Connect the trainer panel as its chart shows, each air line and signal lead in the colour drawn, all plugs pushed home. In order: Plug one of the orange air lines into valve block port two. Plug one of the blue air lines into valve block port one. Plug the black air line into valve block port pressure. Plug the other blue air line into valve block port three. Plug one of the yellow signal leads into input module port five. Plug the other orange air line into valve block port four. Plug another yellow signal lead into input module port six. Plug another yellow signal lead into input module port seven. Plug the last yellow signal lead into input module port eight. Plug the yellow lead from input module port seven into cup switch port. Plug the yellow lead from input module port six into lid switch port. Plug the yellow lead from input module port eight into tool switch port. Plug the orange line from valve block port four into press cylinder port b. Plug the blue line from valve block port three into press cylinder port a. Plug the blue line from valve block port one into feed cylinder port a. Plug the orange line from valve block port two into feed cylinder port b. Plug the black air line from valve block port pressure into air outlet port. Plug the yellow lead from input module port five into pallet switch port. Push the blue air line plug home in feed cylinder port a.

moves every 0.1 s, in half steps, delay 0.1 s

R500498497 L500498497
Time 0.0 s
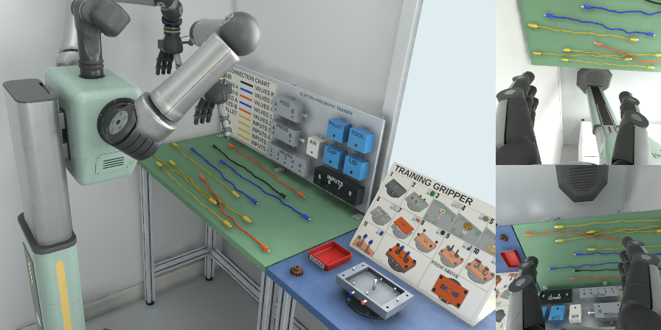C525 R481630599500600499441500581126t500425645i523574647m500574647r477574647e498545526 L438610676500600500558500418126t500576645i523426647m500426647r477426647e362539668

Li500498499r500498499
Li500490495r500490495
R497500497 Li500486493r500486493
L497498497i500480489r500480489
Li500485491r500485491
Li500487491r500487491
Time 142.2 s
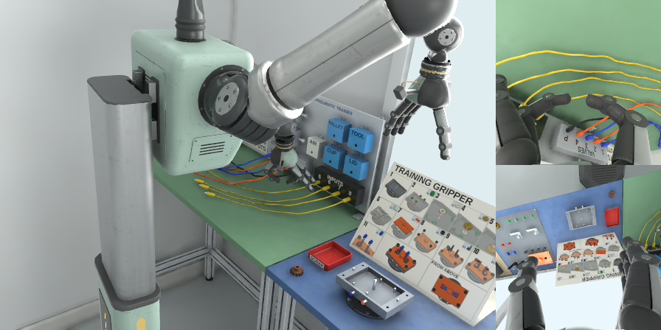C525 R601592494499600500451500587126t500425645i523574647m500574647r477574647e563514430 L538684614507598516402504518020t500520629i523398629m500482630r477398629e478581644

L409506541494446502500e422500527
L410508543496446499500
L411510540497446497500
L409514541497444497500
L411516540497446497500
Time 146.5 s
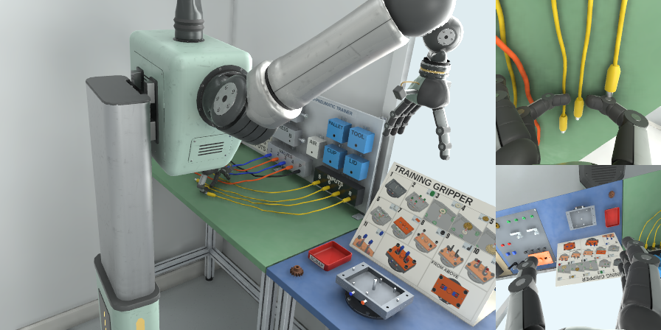C525 R601592494499600500451500587126t500425645i523574647m500574647r477574647e563514430 L476711644498600509450507414019t500518628i523397629m500481629r477398629e427585647

Lt500497501m500499502
Lm500498502
hold
Lt500498501
hold
hold
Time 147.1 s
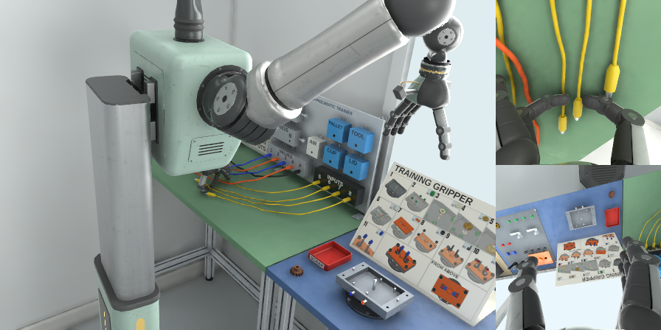C525 R601592494499600500451500587126t500425645i523574647m500574647r477574647e563514430 L476711644497600509450507414016t500514628i523397629m500480629r477398629e427585647

Lt500498501
hold
hold
Lt500499501
Lt500499501
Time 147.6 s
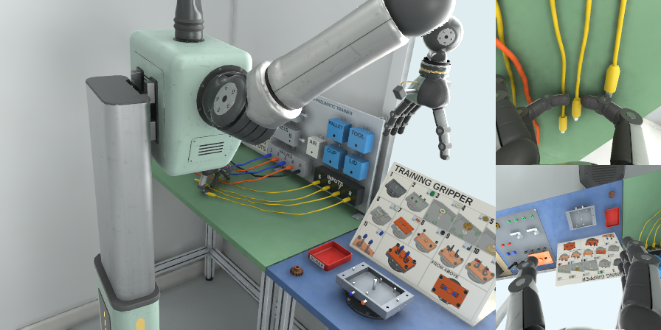C525 R601592494499600500451500587126t500425645i523574647m500574647r477574647e563514430 L476711644498600510450507414014t500512628i523397629m500480628r477398629e427585647

hold
Lt500499501
Lt500499501
Lt500499501
Lt500499501
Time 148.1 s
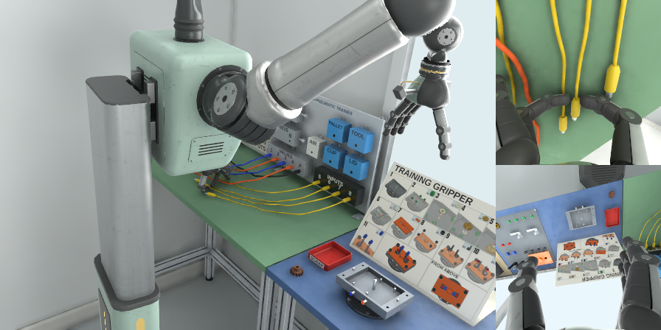C525 R601592494499600500451500587126t500425645i523574647m500574647r477574647e563514430 L476711644498600510450507414013t500511628i523397629m500480628r477398629e427585647

Lt500499501
Lt500503501
Lt500500499i500502502m500504500r500501501
Lt500495496i500505504m500513495r500504503
Lt500489493i500506505m500520490r500506505
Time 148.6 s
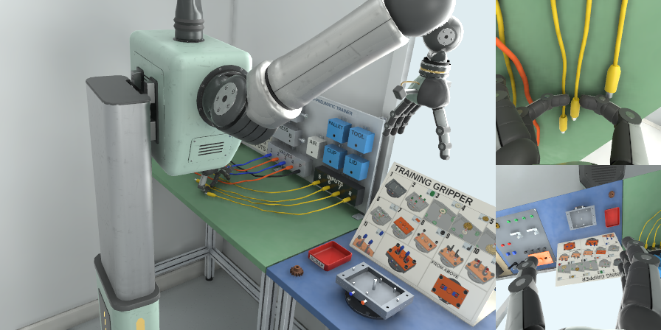C525 R601592494499600500451500587126t500425645i523574647m500574647r477574647e563514430 L476711644498599510450507413011t500511627i523398630m500481628r477398630e427585647

Lt500488493i500506505m500521489r500506505
L496502493t500489495i500506505m500516493r500506505
Lt500489495i500506505m500515494
Lt500488494i500506505m500516493
Lt500487492i500506505m500517491r500506505
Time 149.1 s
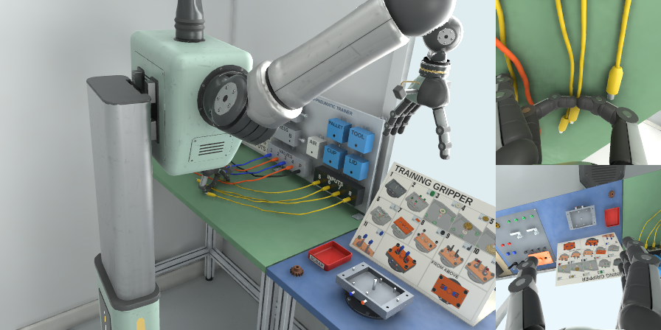C525 R601592494499600500451500587126t500425645i523574647m500574647r477574647e563513430 L477712644498599510450508414000t500505626i523403634m500491626r477402634e427585647

Li500506505m500518490r500506505
Lt500486491i500507505m500519489r500508505
L497498497r500507505
L497482497m500520488
L497468497t500485489i500504503m500521486r500507504
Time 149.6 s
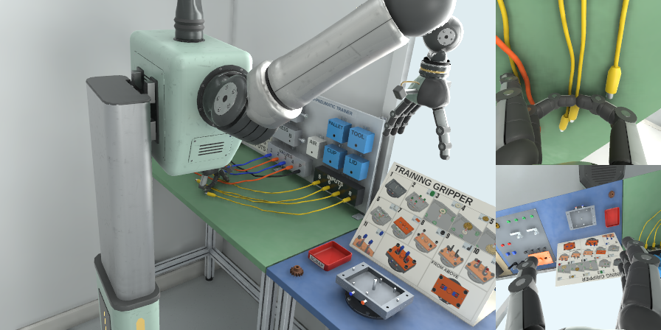C525 R601592494499600500451500587126t500425645i523574647m500574647r477574647e563514430 L477710644498599510450508414000t500505628i523408638m500490628r477407637e426584647

L498458499t500486489m500520487r500506504
L498464499t500489492i500501500m500516491r500506503
Lt500492495m500511495r500507504
Lt500493495m500510495r500504502
Lt500492495i500504502r500504502
